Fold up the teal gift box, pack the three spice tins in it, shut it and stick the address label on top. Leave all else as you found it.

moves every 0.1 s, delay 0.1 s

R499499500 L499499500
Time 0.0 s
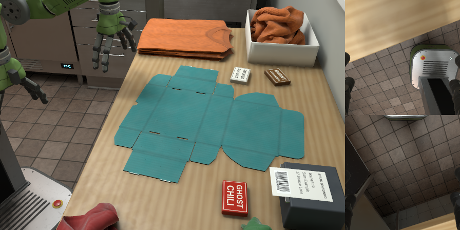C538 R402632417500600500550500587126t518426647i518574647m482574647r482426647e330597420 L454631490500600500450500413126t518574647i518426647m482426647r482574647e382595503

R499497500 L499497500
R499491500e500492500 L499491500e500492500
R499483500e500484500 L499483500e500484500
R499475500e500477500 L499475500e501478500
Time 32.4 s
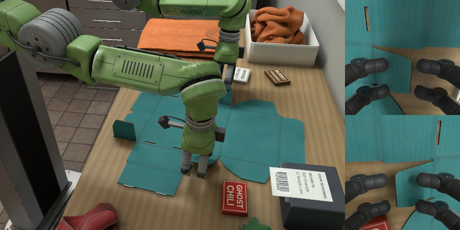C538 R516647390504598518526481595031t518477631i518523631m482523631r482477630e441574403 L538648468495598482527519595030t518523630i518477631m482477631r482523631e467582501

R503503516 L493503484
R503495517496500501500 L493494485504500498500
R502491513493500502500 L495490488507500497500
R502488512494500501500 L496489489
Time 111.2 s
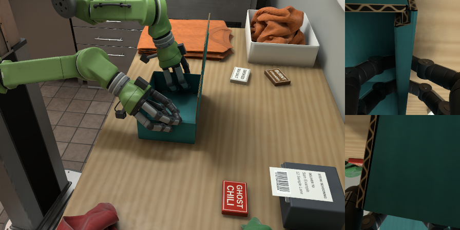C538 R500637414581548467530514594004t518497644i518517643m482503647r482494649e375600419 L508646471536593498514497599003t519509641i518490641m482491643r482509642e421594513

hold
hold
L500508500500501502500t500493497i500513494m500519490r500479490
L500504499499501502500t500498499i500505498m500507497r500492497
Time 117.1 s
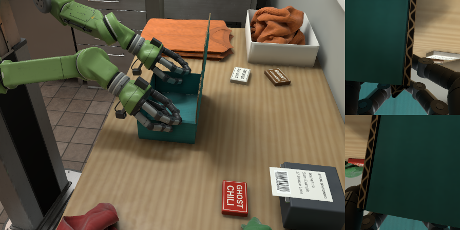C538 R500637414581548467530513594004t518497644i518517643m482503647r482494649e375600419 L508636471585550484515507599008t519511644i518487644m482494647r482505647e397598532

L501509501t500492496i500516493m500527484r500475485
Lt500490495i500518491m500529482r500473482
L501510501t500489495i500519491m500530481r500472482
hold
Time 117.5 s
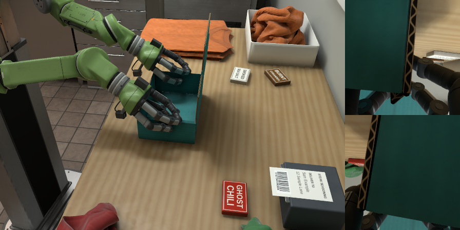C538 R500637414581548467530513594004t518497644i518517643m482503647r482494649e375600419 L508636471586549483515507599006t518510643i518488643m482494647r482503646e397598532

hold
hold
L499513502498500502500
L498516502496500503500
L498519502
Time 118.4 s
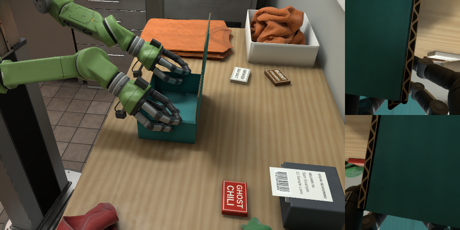C538 R500637414581548467531514594004t518497644i518517643m482503647r482494649e375600419 L508636471586546481516511598005t518510643i518489643m482494647r482503646e396598532

hold
L498524502
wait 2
Li500515493m500520490r500506500
Lr500505500
Lr500505500
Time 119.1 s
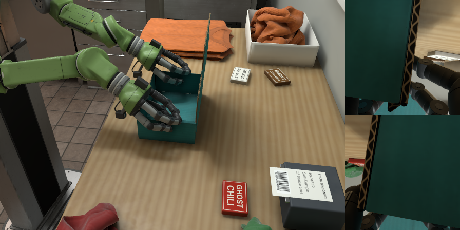C538 R500637414581548467531514594004t518497644i518517643m482503647r482494649e375600419 L508636471587546481516511598005t518510643i518489643m482494647r482503646e396599532

Lr500507501
Lr500509503
Lm500512495r500511504
hold
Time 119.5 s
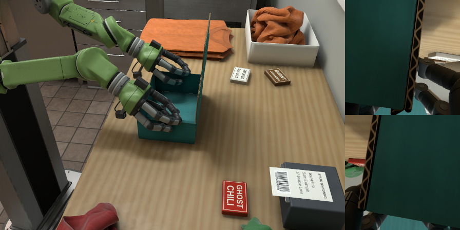C538 R500637414581548467531513594004t518497644i518517643m482503647r482494649e375600419 L508637470586547481516511598005t518512644i518492642m482495646r482506645e396599532

Lr500508503
Lr500511504
hold
Lm500507497
hold
Lt501502501i500497502m500506497r500497499
L499517504t501493498i500511497m500521489r500484492
L499513504500499504500t501483492i500524488m500533479r500472482
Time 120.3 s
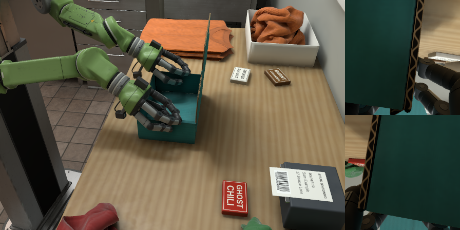C538 R500637414581548467530513594004t518497644i518517643m482503647r482494649e375600419 L508637471586547481516511598006t518513644i518491643m482494646r482506645e396599532

L499509503t500479489i500529483m500537474r500468478
L499505503
L499502503
L499500503
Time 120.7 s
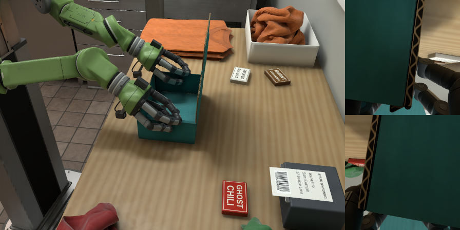C538 R500637414581548467530513594004t518497644i518517643m482503647r482494649e375600419 L508637471586548481516511598003t518512644i518493643m482494646r482505645e396598532

L499499503
L500498502
L501498502
hold
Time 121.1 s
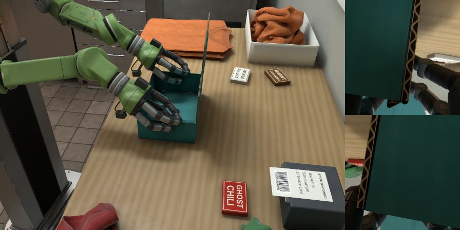C538 R500637414581548467530513594004t518497644i518518643m482503647r482494649e375600419 L507637471585549481515511598003t518512644i518492643m482494646r482505645e396598532

hold
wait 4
L501500501t500490495i500515492m500521489r500483491
L502500501499499501500t500501500i500501500m500501500r500499500
L502499501i500499500m500499500r500501500
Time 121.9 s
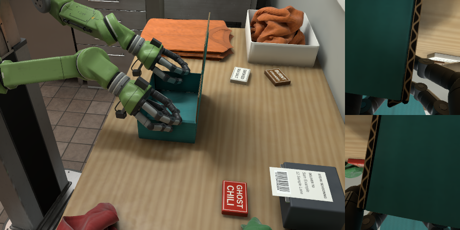C538 R500637414581548467530513594004t518497644i518518643m482503647r482494649e375600419 L508636471585549481515511598004t518512644i518492644m482494646r482505645e396598532

L501497501498500501500t500501500i500499500m500498500r500502500
L501496500497500501500t500501500i500500499m500497500r500503500
L501497499497500501500t500502500i500501499m500497500r500503500
L501498499498500501500t500510501i500495500m500488500r500513501
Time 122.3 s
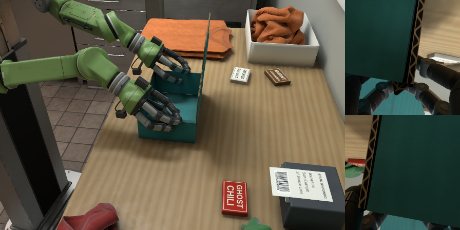C538 R500637414581548467530513594004t518497644i518518643m482503647r482494649e375600419 L508635471584550480515515598013t518515645i518485645m482491647r482507645e395597532

L501499500498500500500t500512501i500493500m500486500r500514501
Lt500510501i500492500r500512501
Lt500502501i500493501r500506501
Lt500497501i500495501r500503501
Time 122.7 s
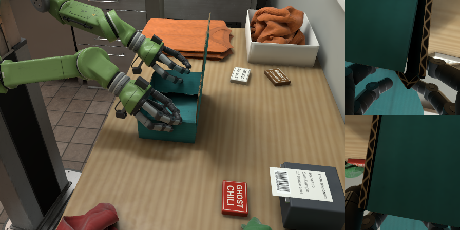C538 R500637414581548467530513594004t518497644i518518643m482503647r482494649e375600419 L508635472584549479515517597034t518527646i518477646m482478647r482521646e395597532

hold
hold
hold
L500501498i500501500
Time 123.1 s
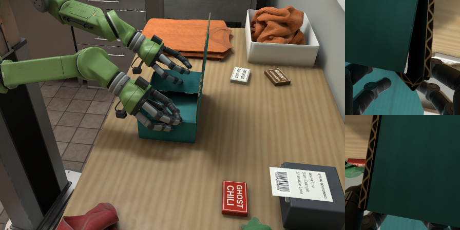C538 R500637414581548467530513594004t518497644i518518643m482503647r482494649e375600419 L508635472584549479515517597034t518523647i518473647m482477647r482522647e395597532

Li500502500
Li500503500
L501500498
Li500503500
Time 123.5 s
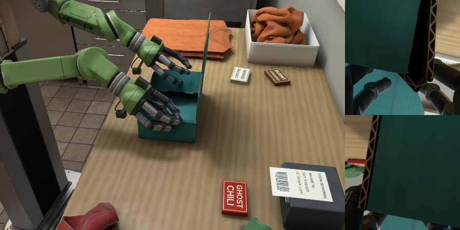C538 R500637414581548467530513594004t518497644i518518643m482503647r482494649e375600419 L508635471584549479515517597033t518523647i518474647m482477647r482522647e395597532

Li500504500
hold
L501500500499500501500t500495500i500501500m500505500r500495500
L501499501497500501500i500500499
L501499501496500501500t500498500m500505500r500495500
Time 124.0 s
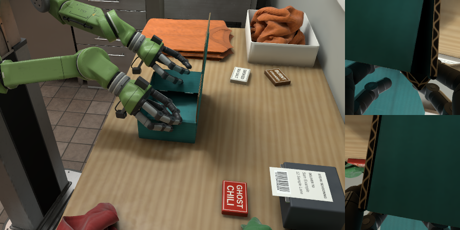C538 R500637414581548467530513594004t518497644i518518643m482503647r482494649e375600419 L508635471584550478515518597030t518521647i518475647m482479647r482520647e395597532

Lt500501500m500505500r500495500
Lm500505500r500495500
L501500499i500500501m500505500r500495500
Lm500505500r500495500
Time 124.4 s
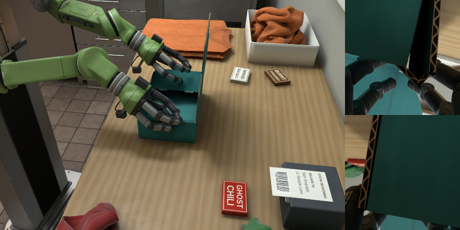C538 R500637414581548467530513594004t518497644i518518643m482503647r482494649e375600419 L508634472584549477515521597032t518522647i518474646m482485647r482514647e394597532

Lm500505500r500495500
Lm500505500r500495500
L501501500m500505500r500495500
Lm500505500r500495500
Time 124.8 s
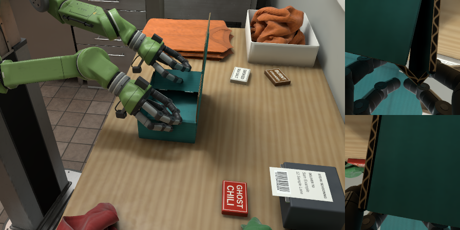C538 R500637414581548467530513594004t518497644i518518643m482503647r482494649e375600419 L508634472584549476515521597032t518522647i518474647m482491647r482509647e394597532

Lt500495499i500508498m500505498r500495498
Lt500489496i500516495m500512493r500488493
Lt500485494i500523492m500518489r500482489
L501500500t500485494i500523492m500520489r500480489
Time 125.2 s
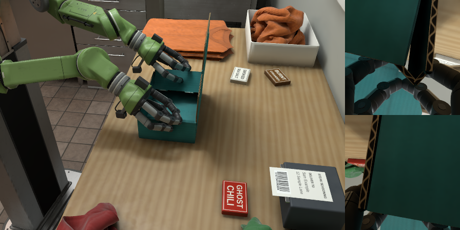C538 R500637414581548467530513594004t518497644i518518643m482503647r482494649e375600419 L508634472584549476515521597025t518519646i518477646m482494646r482505646e394597532

Lt500489496i500515495m500517491r500483491
L500500500t500495499i500505499m500512495r500488495
L500500500m500513495r500487495
Rt501513493 Lt500496499i500505499
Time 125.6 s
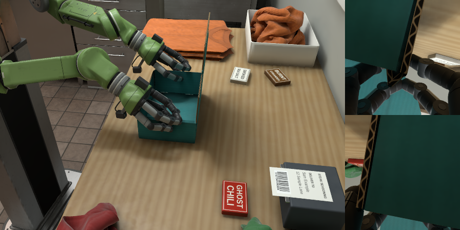C538 R500637414581548467530513594004t518497644i518518643m482503647r482494649e375600419 L508634472584549477515521597011t518512645i518485644m482494646r482505646e394597532

Lt500495498i500506498m500514494r500486494
Lt500494498i500507498
Lm500515493r500485493
hold
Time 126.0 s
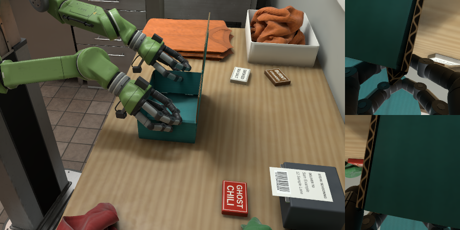C538 R500637414581548467530513594004t518497644i518518643m482503647r482494649e375600419 L508634472584549477515521597011t518512645i518485645m482494646r482505646e394597532

Li500508497
L501500500t500492497i500511496m500518491r500482491
L501501500501499500500i500512496m500519491r500481491
L500501501t500492497
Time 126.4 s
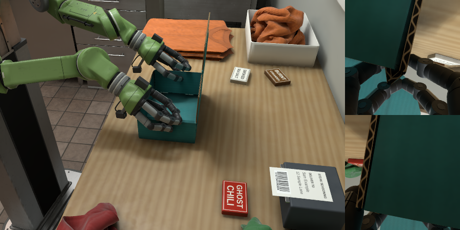C538 R500637414581548467530513594004t518497644i518518643m482503647r482494649e375600419 L508634472584549477515521597010t518511645i518485645m482494646r482505646e394597532

Li500513495m500520490r500480490
L500501501t500493497
Lt500491496i500517493m500524487r500476487
Lt500488494i500521490m500527484r500473484
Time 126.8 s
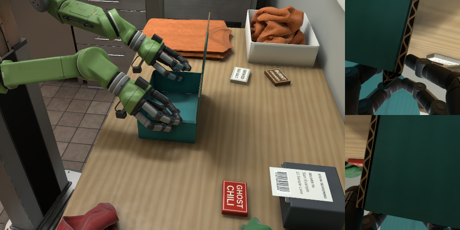C538 R500637414581548467530513594004t518497644i518518643m482503647r482494649e375600419 L508635472584549478514521597007t518509644i518486645m482495647r482505647e394597532

L501501500t501486493i500524488m500531481r500469481
Lt501484491i500527486m500534478r500467478
Lt501482490i500530483m500536475r500464475
L500500500t500481489i500531482m500538473r500462473
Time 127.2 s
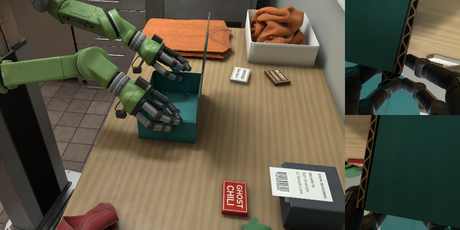C538 R500637414581548467530513594004t518497644i518518643m482503647r482494649e375600419 L508635472584549478514520597005t518508644i518487645m482495646r482505647e394597532

hold
Li500531482
hold
L500501500
L499503499500500499500
